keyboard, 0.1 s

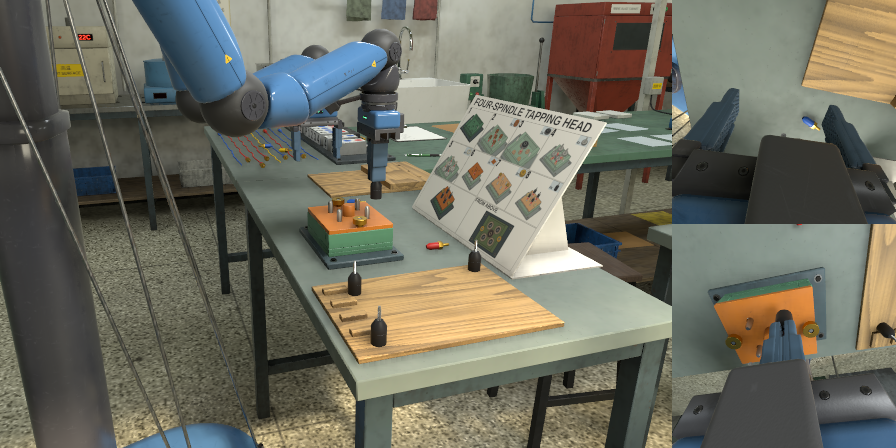R 77 264 1042, 0 100 0, 31 0 -95, 3. L -48 300 1389, 0 100 0, 94 0 33, 94. Base. Camera 415, 0 33 94, 100 0 0

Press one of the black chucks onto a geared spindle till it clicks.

R> a10 r4 w16 x3
